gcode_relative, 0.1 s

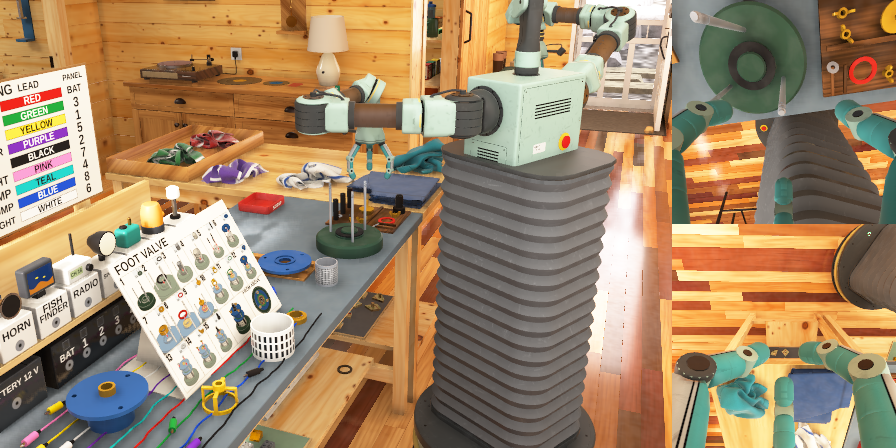R 374 -503 1168, 0 0 -100, 0 100 0, 30, tips 0 -23 146, 20 12 147, -20 12 147. L 379 220 1001, -1 1 -100, 77 -64 -1, 95, tips 0 56 146, 48 -28 147, -48 -28 146. Base. Camera -1103 1506 1601, 73 -57 -36, -62 -78 -1

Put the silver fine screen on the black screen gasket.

T1 G91 G1 X-0.9 Y1.6 Z0.9 A-0.1 B-0.1 C0.0 S30.1
T2 G91 G1 X-0.7 Y1.3 Z0.0 A-0.1 B-0.1 C0.0 S96.1
M100 (base) -0.3 0.2 0.0
